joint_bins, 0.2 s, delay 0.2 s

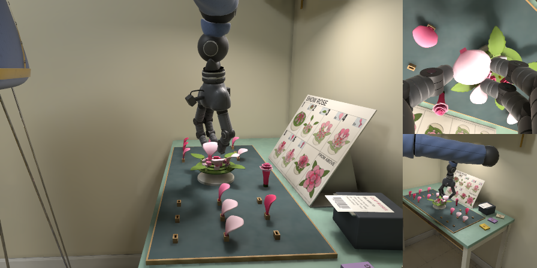R joints 84 49 -101 112 -66 -9 47, 692 -212 967, 7 18 -98, -25 96 15, 40, tips 0 -32 176, 15 34 178, -15 25 176. Torso joints 864. Base. Camera 435 -926 1174, 28 93 -23, 96 -29 -2

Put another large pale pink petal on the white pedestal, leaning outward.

129 118 126 128 128 131 109 41 128 128 128 128 128 128 128 128 128 128 128 128 128
